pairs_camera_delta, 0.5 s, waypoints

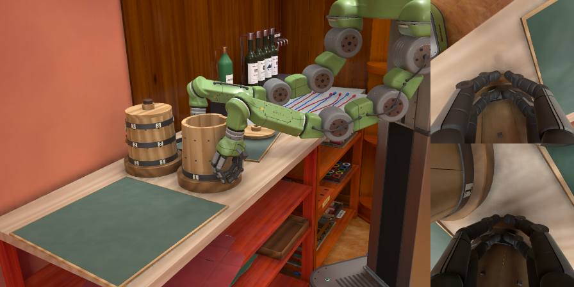R -74 42 1626, -5 99 12, 89 -1 45, 4, tips 18 -10 147, 18 10 146, -18 10 146, -18 -11 147. L 33 113 1414, -19 90 39, -89 1 -45, 5, tips 19 10 146, 18 -10 147, -18 -11 146, -18 11 147. Base. Camera 643, -5 -94 -34

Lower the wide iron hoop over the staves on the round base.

R: position x=+1 y=+5 z=-2 rotation rx=-0.8 ry=+0.0 rz=-0.3 grip=+1 thumb thumb_x=+0 thumb_y=+0 thumb_z=+0 index index_x=+0 index_y=+0 index_z=+0 middle middle_x=+0 middle_y=+1 middle_z=+1 ring ring_x=+0 ring_y=+4 ring_z=-1 | L: position x=-1 y=+2 z=+3 rotation rx=+0.9 ry=-0.1 rz=+0.5 grip=-1 thumb thumb_x=+0 thumb_y=+0 thumb_z=-1 index index_x=+0 index_y=+0 index_z=-1 middle middle_x=+0 middle_y=+0 middle_z=+1 ring ring_x=+0 ring_y=-3 ring_z=-2 | base forward=+0 left=+0 turn_left=+0.0
